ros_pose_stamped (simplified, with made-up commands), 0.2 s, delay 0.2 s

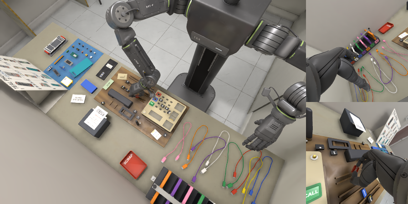R 480 -200 876, 0 0 -100, 67 -74 0, 9, tips 14 23 91, 15 52 92, 6 38 54, -8 35 49, -18 34 44. L 423 333 1129, 0 0 -100, -100 0 0, 81, tips 13 10 103, 18 -89 104, 3 -90 105, -11 -90 102, -24 -88 86. Base. Camera 711 111 1738, -28 -23 -93, -58 81 -3
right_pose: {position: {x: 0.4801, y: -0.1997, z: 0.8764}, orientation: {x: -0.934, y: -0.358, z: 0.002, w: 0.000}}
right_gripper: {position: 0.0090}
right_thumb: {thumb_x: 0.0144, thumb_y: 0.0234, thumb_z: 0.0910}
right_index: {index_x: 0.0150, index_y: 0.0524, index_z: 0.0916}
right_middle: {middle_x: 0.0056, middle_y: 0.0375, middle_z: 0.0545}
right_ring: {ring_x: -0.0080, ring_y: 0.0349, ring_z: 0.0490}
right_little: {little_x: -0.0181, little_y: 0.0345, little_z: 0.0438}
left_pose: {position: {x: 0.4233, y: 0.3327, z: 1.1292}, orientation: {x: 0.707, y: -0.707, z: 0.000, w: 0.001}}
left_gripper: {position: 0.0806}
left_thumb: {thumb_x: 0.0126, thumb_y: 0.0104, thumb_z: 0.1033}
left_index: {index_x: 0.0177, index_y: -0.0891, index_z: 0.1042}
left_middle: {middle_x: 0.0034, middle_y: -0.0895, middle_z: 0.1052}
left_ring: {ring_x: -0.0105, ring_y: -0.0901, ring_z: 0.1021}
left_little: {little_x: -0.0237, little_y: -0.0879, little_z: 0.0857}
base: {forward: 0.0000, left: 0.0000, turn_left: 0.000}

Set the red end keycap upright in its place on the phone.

right_pose: {position: {x: 0.4527, y: -0.1696, z: 0.8875}, orientation: {x: -0.727, y: -0.687, z: 0.001, w: 0.004}}
right_gripper: {position: 0.0000}
right_thumb: {thumb_x: 0.0144, thumb_y: 0.0264, thumb_z: 0.0896}
right_index: {index_x: 0.0158, index_y: 0.0478, index_z: 0.0896}
right_middle: {middle_x: 0.0056, middle_y: 0.0377, middle_z: 0.0544}
right_ring: {ring_x: -0.0080, ring_y: 0.0346, ring_z: 0.0492}
right_little: {little_x: -0.0180, little_y: 0.0346, little_z: 0.0436}
left_pose: {position: {x: 0.4235, y: 0.3324, z: 1.1293}, orientation: {x: 0.707, y: -0.707, z: 0.000, w: 0.001}}
base: {forward: -0.0001, left: -0.0002, turn_left: 0.000}
